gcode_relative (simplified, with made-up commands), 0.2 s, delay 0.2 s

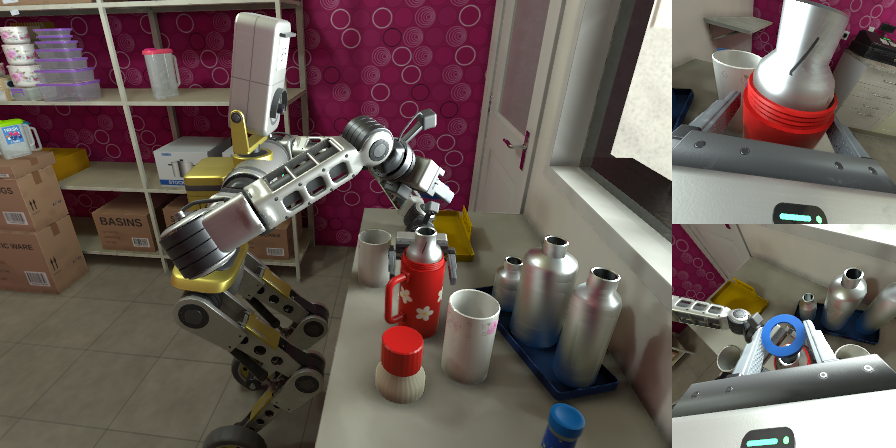R 448 -306 1057, 62 51 -60, 64 -77 1, 51. L 439 -313 875, -11 -98 -15, -99 11 0, 110. Base. Camera 296 -1010 1340, -4 90 -44, 100 3 -2

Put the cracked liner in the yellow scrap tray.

T1 G91 G1 X28.4 Y-18.1 Z-6.2 A0.1 B0.1 C-4.1 S41.0
T2 G91 G1 X0.3 Y1.5 Z10.5 A-1.2 B0.4 C0.0 S109.8
